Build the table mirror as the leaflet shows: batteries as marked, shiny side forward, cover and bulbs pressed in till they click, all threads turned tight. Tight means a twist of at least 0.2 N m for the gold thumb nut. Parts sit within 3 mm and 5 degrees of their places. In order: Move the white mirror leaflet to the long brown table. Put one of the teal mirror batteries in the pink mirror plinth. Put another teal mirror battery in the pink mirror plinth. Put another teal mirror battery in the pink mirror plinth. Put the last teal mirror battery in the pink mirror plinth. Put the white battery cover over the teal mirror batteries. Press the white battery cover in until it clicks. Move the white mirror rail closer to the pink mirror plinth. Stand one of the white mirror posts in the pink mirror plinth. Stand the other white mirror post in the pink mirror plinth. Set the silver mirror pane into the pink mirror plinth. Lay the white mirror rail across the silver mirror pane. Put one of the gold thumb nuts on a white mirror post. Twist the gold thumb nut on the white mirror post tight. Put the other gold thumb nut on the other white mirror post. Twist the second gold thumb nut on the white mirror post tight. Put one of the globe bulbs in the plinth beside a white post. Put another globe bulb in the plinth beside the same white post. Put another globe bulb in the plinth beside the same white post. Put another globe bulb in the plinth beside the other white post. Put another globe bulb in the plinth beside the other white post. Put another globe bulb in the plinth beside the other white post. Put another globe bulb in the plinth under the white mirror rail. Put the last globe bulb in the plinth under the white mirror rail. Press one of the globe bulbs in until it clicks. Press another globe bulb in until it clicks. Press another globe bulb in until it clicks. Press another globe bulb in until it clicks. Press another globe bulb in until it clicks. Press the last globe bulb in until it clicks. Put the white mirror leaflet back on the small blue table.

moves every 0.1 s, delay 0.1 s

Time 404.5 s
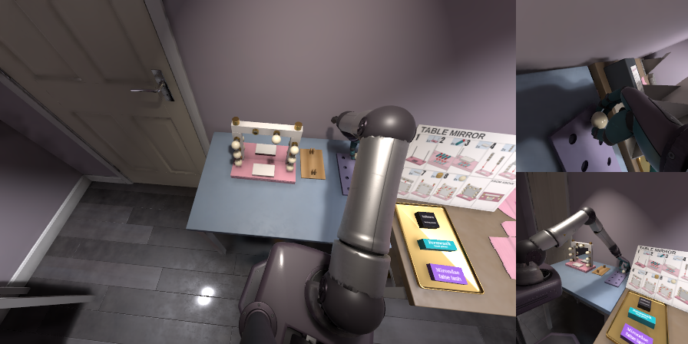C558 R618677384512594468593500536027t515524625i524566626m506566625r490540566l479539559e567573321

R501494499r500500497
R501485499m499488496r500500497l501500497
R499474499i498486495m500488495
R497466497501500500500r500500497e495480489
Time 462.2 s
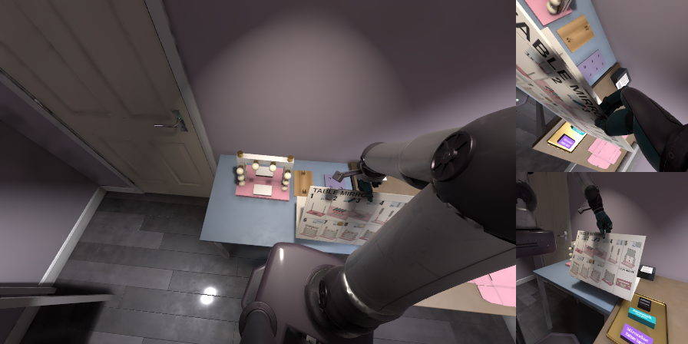C558 R591650319541576450512550586000t515541625i525553625m505552625r490543556l478542551e548529267

R429502503
R429502504
R429502504
R429502504
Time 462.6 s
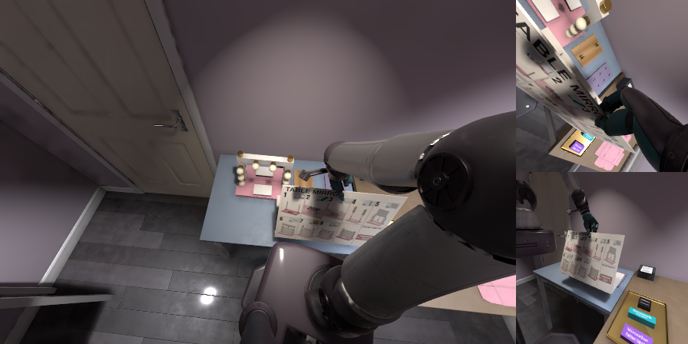C558 R568651321541576450512550586000t515541625i525553625m505552625r490543556l478542551e544529266

R430503504
R435506503
R442509502
R451512502i495484492
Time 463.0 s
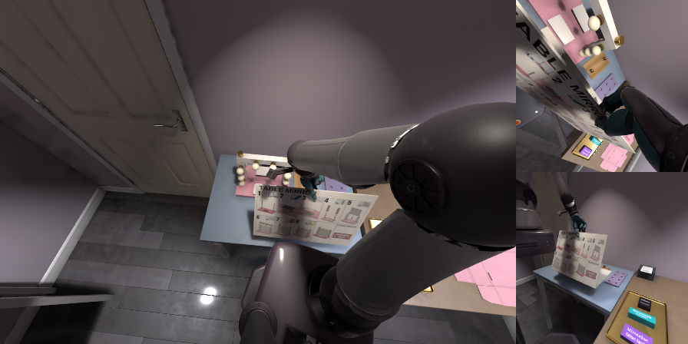C558 R545653323541576450512550586000t515541625i525553625m505553625r490543556l478542551e538531271

R459514502
R464516501
R466517501
R467518501
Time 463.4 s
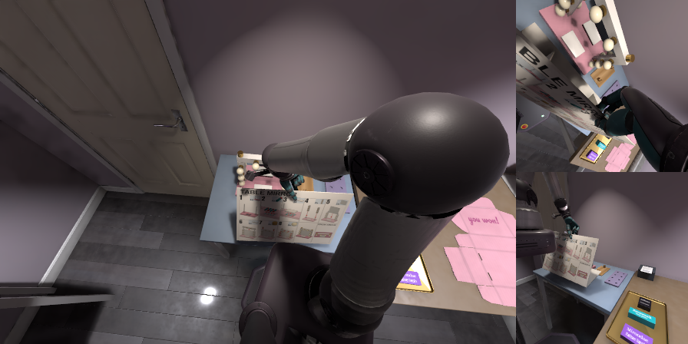C558 R531658323541576450512550586000t515540625i528551624m505553625r490543556l478542551e532534277

R468519501
R470519501t502534482i492485492m500484490
R473517501
R482511500
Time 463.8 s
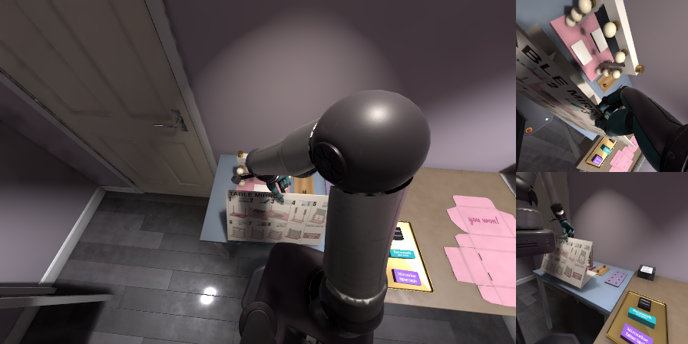C558 R520665324541576450512550586000t514541625i523552624m505553625r490543556l478542551e525538283

R491505500i498486494
hold
Rm499486492
hold
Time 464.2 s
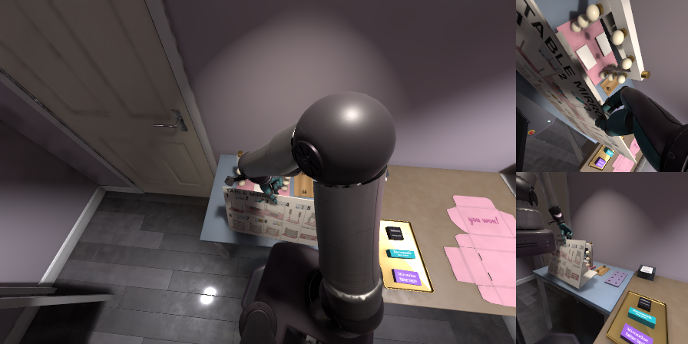C558 R517667324540576450512550586000t514541624i519554625m506552625r490543556l478542551e524539285

hold
Rt501533483m497488494
hold
R502499499
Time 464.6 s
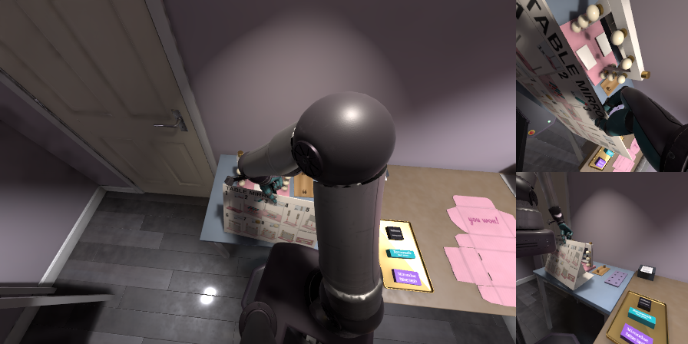C558 R517667324540576450512550586000t515541624i520553625m508552625r490543556l478542551e524539285

Rt501532483m498485491
hold
hold
Rm498487492
